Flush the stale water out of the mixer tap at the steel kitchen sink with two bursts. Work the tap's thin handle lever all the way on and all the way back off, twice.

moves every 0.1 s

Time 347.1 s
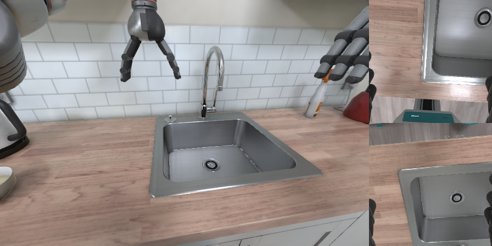C527 R577508305500600500401500486126t500425645i523574647m500574647r477574647e613484237 L475515350500600500599500514126t500576645i523426647m500426647r477426647e438498287

hold
B500496505
B500487519
B500475537
B499465551
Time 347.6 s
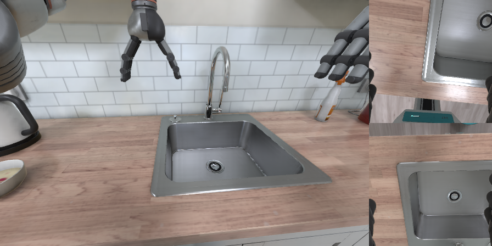C527 R577508305500600500401500486126t500425645i523574647m500574647r477574647e612484235 L475515350500600500599500514126t500576645i523426647m500426647r477426647e438498289

B498459560
B496458563
B494461559
B494469549
B495479534
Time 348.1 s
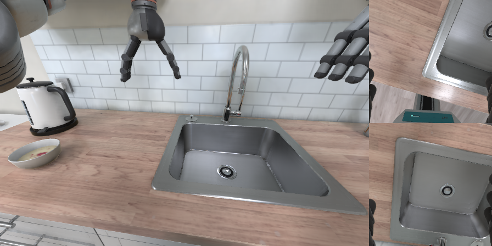C527 R577508305500600500401500486126t500425645i523574647m500574647r477574647e611484236 L475515350500600500599500514126t500576645i523426647m500426647r477426647e437498288

B498491516
hold
hold
hold
hold
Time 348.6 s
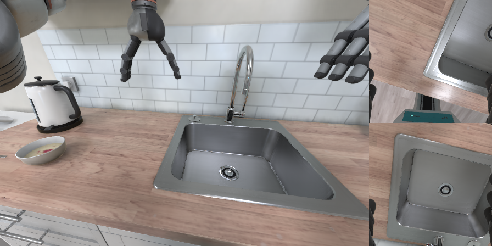C527 R577508305500600500401500486126t500425645i523574647m500574647r477574647e613484237 L475515350500600500599500514126t500576645i523426647m500426647r477426647e438498287

hold
hold
hold
R502505509503497502500e512508507
R505512520507494504500e523516514
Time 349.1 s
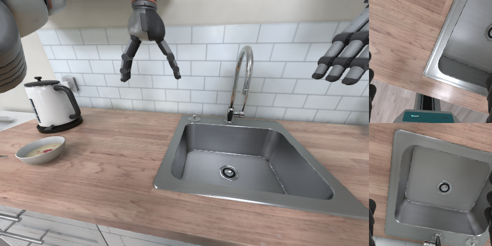C527 R578509308498600503401498483126t500425645i523574647m500574647r477574647e615485238 L475515350500600500599500514126t500576645i523426647m500426647r477426647e438498288

R509518530511492506500e527521515
R509521535513491507500e527522512
R509522537514490507500e527524512
R509522538514490507500
R509522538515490507500
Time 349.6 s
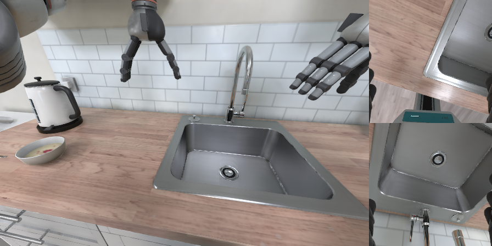C527 R582521327483595525407492465126t500425645i523574647m500574647r477574647e629497246 L475515350500600500599500514126t500576645i523426647m500426647r477426647e438498287

R509522538515489508500
R509523538515489508500
R510523538514490507500e521531511
R510523538514490507500
R509522538515490507500
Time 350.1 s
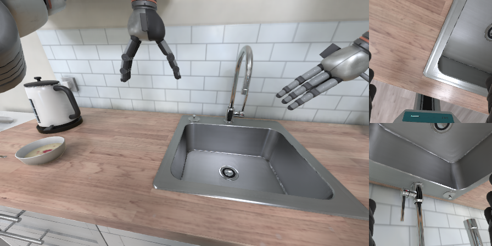C527 R587533348463583543417492445126t500425645i523574647m500574647r477574647e641514253 L475515350500600500599500514126t500576645i523426647m500426647r477426647e438498287

R509523539515490507500
R510523539515489508500
R510523539514489508500
R509523537514490507500
R507519530512492506500
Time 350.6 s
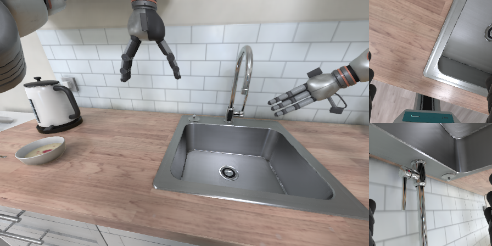C527 R591545369444564553430497428126t500425645i523574647m500574647r477574647e648532262 L475515350500600500599500514126t500576645i523426647m500426647r477426647e438498287

R506513522509495504500
R503507512505498502500
hold
hold
hold
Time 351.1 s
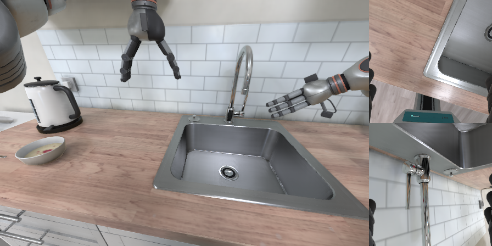C527 R592547373440559555433500426126t500425645i523574647m500574647r477574647e648536264 L475515350500600500599500514126t500576645i523426647m500426647r477426647e438498287

R499499507501499502500t500502500i500498500m500498500r500498500
R498498515502499504500t500508500i500492500m500492500r500492500
R495498522503499505500t500512500i500488500m500488500r500488500
R493497527505499506500t500511500i500489500m500489500r500489500
R492498530505499507500t500509499i500489499m500489499r500489499
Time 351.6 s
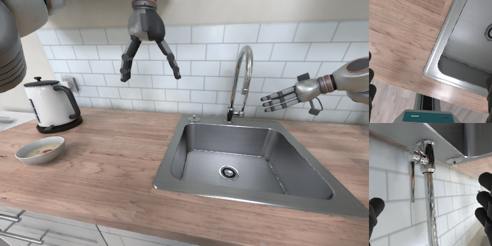C527 R590546384434551556434498425107t500436646i523561647m500561647r477561647e646534270 L475515350500600500599500514126t500576645i523426647m500426647r477426647e438498287

R490499530505499507500t500507499i500489499m500489499r500489499
R488500528505499507500t500506500i500489500m500489500r500489500
R488502525505499507500t500506500i500488500m500488500r500488500
R488503522505499506500t500507500i500487500m500487500r500487500
R488504519504500506500t500509500i500488500m500488500r500488500
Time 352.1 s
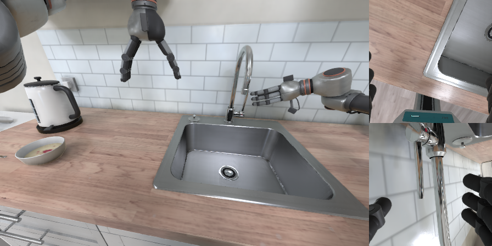C527 R583546398428538558437497423080t500445645i523543646m500543646r477543646e641535281 L475515350500600500599500514126t500576645i523426647m500426647r477426647e438498287

R487504515504500505500t500510500i500488500m500488500r500488500
R488504513503499504500t500510499i500488500m500488500r500488500
R490504511t500510500i500488500m500488500r500488500
R491504510501500502500t500510500i500488500m500488500r500488500
R490503509t500511500i500488500m500488500r500488500
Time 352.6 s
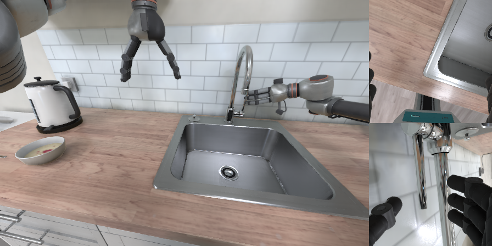C527 R577548405425531558438496422050t500458645i523526647m500526647r477526647e637537288 L475515350500600500599500514126t500576645i523426647m500426647r477426647e438498287

R491503508t500512500i500489500m500489500r500489500
R492503506t500512500i500495500m500495500r500495500
R493503505t500512500i500496500m500496500r500496500
R494502505t500513500
R495502505t500507500i500499500m500499500r500499500
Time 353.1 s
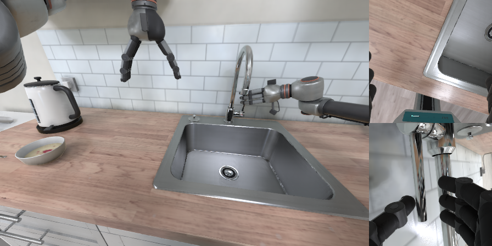C527 R573550408425531558438496422025t500475645i523517647m500517647r477517647e635537291 L475515350500600500599500514126t500576645i523426647m500426647r477426647e438498287

R496502504t500507498i500495499m500495499r500495499
R497501502t500503500i500499500m500499500r500499500
Rt500504499i500498500m500498500r500498500
Rt500513496i500495498m500495498r500495498
Rt500503500i500502500m500502500r500502500
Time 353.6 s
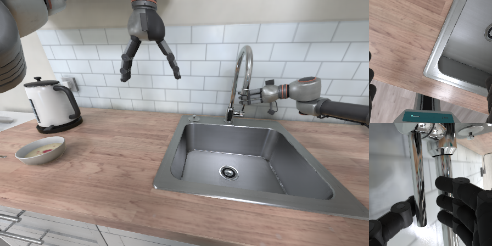C527 R572550409425531559437496422012t500484643i523513646m500513646r477513646e634537292 L475515350500600500599500514126t500576645i523426647m500426647r477426647e438498287

hold
R500500499501500499500t500496502i500504501m500504501r500504501
R499501490505498496500
R497502481510496493500
R497504478513495490500t500501500
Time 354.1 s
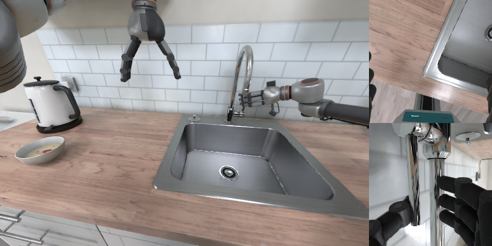C527 R571551404425531559440509420022t500477646i523517646m500517646r477517646e637538289 L475515350500600500599500514126t500576645i523426647m500426647r477426647e438498287

R498505478514494489500t500504499
R498507480514494489500t500506498
R498508483514494488500t500507498
R499508484515493488500t500508498
R499509485515493489500t500509498
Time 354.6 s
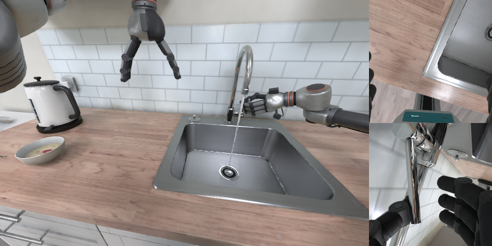C527 R571554395425531559455542421022t500477646i523517646m500517646r477517646e642543282 L475515350500600500599500514126t500576645i523426647m500426647r477426647e438498287

R499511485514494489500t500510497
R499512485513495489500e507506489
R500510488510496492500t500509497e505503491
R500509490506497495500t500510497e504503493
R500507492503498497500t500514496
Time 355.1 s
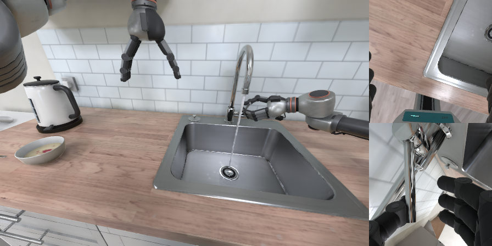C527 R571558391426531559468562428028t500471647i523517646m500517646r477517646e645545278 L475515350500600500599500514126t500576645i523426647m500426647r477426647e438498287

Rt500518495
Rt500522494
Rt500523493
R501503496t500525492
R510498505t500527491
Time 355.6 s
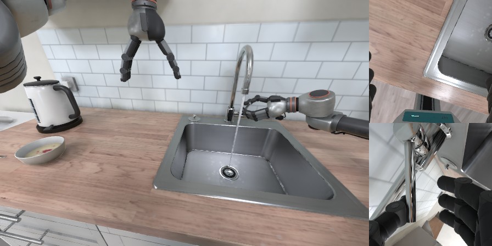C527 R571558391425531559470562428025t500474647i523517646m500517646r477517646e645545278 L475515350500600500599500514126t500576645i523426647m500426647r477426647e438498287

R519492515499500501500t500527490
R520490517495503504500t500523490
R514492515491505508500t500515493
R507492514488506510500t500507497
R505492516486507511500t500490505m500492498
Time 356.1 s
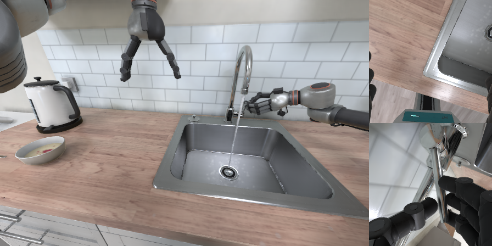C527 R577553399425531558459547422009t500499638i523518647m500525648r477519647e641542284 L475515350500600500599500514126t500576645i523426647m500426647r477426647e438498288

R505494516485507512500t500484507i500499500m500489498r500498500
R505496515485507512500t500484506m500488497
R505497516486507512500i500497499m500486496r500497499
R505498517486507512500m500485496
R506500518486507511500t500497501i500496499m500484496r500496499
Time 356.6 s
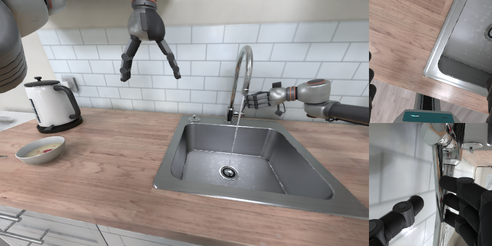C527 R579551407425531558443513419022t500483644i523519647m500523648r477518647e637537289 L475515350500600500599500514126t500576645i523426647m500426647r477426647e438498288

R508501519487507510500i500496500m500484496
R508502517490505508500m500484496
R508502514494504506500i500496499m500483494r500496498
R507502512i500494499m500481494
Ri500492498m500478492r500491497
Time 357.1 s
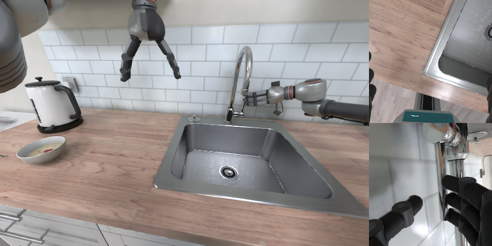C527 R581551411424531557439497421027t500482645i523522648m500526649r477523648e633536294 L475515350500600500599500514126t500576645i523426647m500426647r477426647e438498288

R505502510500502501500m500475492r500489496
Ri500490498m500474491r500488496
Ri500489498m500472490r500487496
R503501509i500488497m500471489r500486495
R488498501i500488497m500470488r500485495
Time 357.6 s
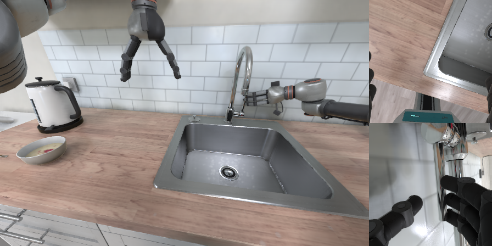C527 R580551411424532557439497421023t500482645i523518646m500522648r477520647e633536294 L475515350500600500599500514126t500576645i523426647m500426647r477426647e438498288

R475495493501503500500i500488497m500470488r500485495
R477495487505500497500i500493499m500475489r500490497
R488500481510497493500i500500501m500487494r500503502
R495503477513494491500i500506502m500506503r500508503
R497505477514493490500t500505499i500507502m500510505r500509503
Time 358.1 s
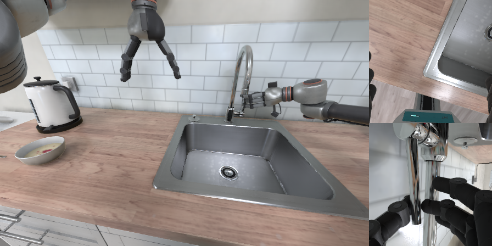C527 R572551401425531559443515419006t500476646i523512646m500499639r477513645e637536287 L475515350500600500599500514126t500576645i523426647m500426647r477426647e438498287

R497506481515494489500t500507498i500506501m500516508
R497507483515494488500t500509498m500514506
R497509484514493488500t500510497m500511504
R498510484514493488500t500511497
R498512484514494489500t500511497
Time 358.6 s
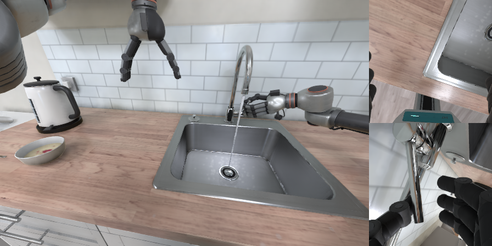C527 R571556393425531559459548423020t500478646i523517646m500516646r477517646e643541280 L475515350500600500599500514126t500576645i523426647m500426647r477426647e438498287

R499512485513494490500
R500511487510495492500t500510496
R499511488507496494500
R499509490t500518494
Rt500523493
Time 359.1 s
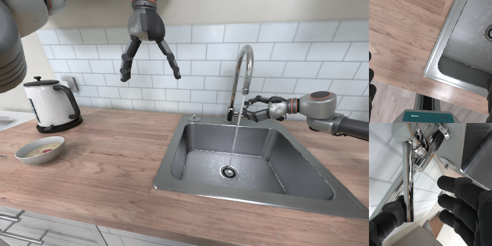C527 R571559390425530559469562428031t500468647i523517646m500516646r477517646e646545277 L475515350500600500599500514126t500576645i523426647m500426647r477426647e438498287

Rt500527492
Rt500530491
Rt500532490
R504502499t500534489
R513495510t500536487
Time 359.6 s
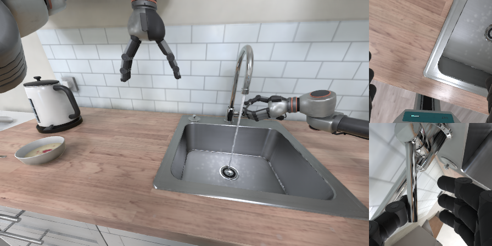C527 R572558392425531558470562428023t500475647i523517646m500516646r477517646e645545278 L475515350500600500599500514126t500576645i523426647m500426647r477426647e438498287

R518490517498501502500t500534486
R517490517493504506500t500527487
R512492514489506509500t500517490
R507493514487507510500t500507496e494495508
R506493516486507511500t500499501m500490498
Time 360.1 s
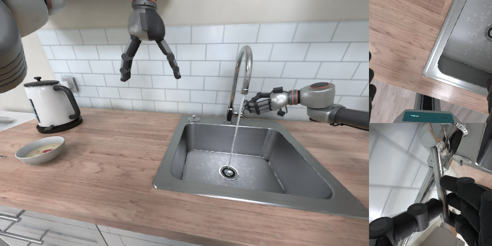C527 R577553400425531558457544421005t500504635i523520647m500526649r477519647e641541284 L475515350500600500599500514126t500576645i523426647m500426647r477426647e438498288

R506495516485507512500t500493505m500488497
R506497515485507512500t500489506i500496499m500486496
R506498516486507512500t500484507i500495499m500485495r500497499
R506499518486507511500t500484506i500494499m500483495
R507500519486507511500t500487505m500482495
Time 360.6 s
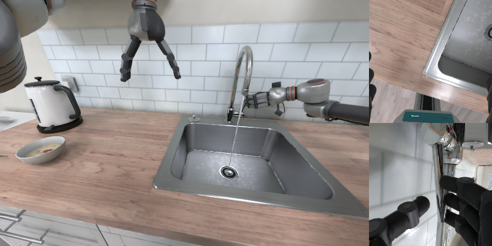C527 R579551407425532558442511419017t500488643i523519647m500523648r477518647e637537290 L475515350500600500599500514126t500576645i523426647m500426647r477426647e438498288

R508501519488506510500i500494499m500482495r500497499
R509502516492504507500m500483494r500497499
R508502513496503504500i500494499m500482494r500496499
Rm500479493
R506502510500503501500t500499500i500491498m500477492r500491498
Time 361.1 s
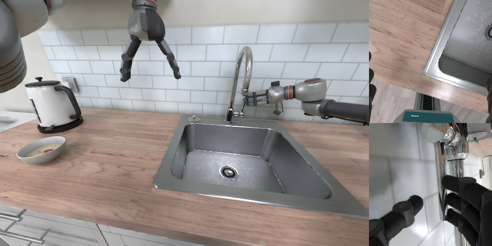C527 R580551411424532557439497421026t500482645i523521647m500526648r477523648e633536295 L475515350500600501599500514126t500576645i523426647m500426647r477426647e438498288

Ri500489498m500475491r500489497
Rm500473491r500488497
R504502507t500494500i500495498m500478491r500494497
R501502500t500488500i500501498m500484492r500500497
R501500493500502501500t500483500i500510498m500491493r500509497
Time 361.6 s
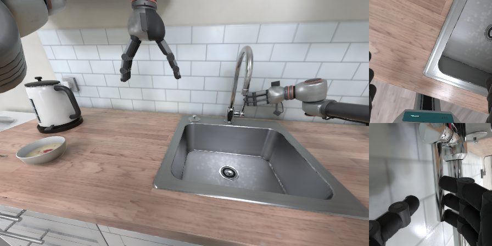C527 R580552409425532558438497422028t500475645i523519646m500521646r477521646e634536292 L475515350500600500599500514126t500576645i523426647m500426647r477426647e438498288

R506497486t500481500i500519500m500499496r500518499
R514492480t500480500i500524501m500507499r500523501
R520488474t500483500i500520501m500525503r500520501
R522485470m500526504
R520483468m500521502
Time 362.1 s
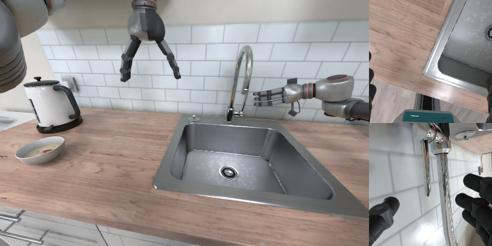C527 R588546396425531559437497422070t500453645i523546647m500540646r477547646e642536280 L475515350500600500599500514126t500576645i523426647m500426647r477426647e438498287

R515483467m500511501
R511485470
R507488475i500501500
R505491482
R502494489
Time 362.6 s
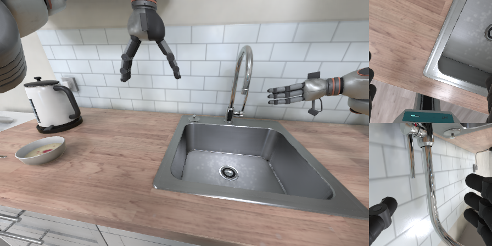C527 R593539383425531559437497422079t500451645i523548647m500547647r477548646e648540268 L475515350500600500599500514126t500576645i523426647m500426647r477426647e438498288

R501497495
hold
hold
hold
hold
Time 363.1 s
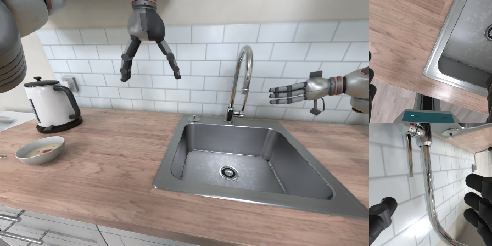C527 R593539382425531559437496422079t500451645i523548647m500547647r477548646e649540267 L475515350500600500599500514126t500576645i523426647m500426647r477426647e438498287

hold
hold
hold
hold
hold
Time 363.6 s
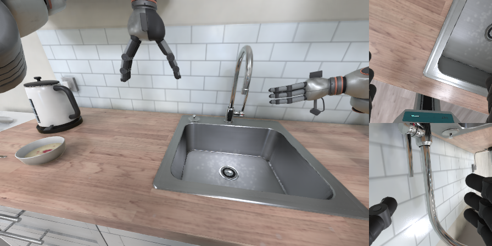C527 R593538382425531559437496422079t500451645i523548647m500547647r477548646e648540267 L475515350500600500599500514126t500576645i523426647m500426647r477426647e438498287

hold
hold
hold
hold
hold
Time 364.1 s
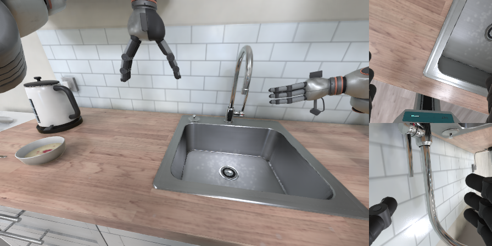C527 R593538382425531559437496422079t500451645i523548647m500547647r477548646e649540267 L475515350500600500599500514126t500576645i523426647m500426647r477426647e438498287

done
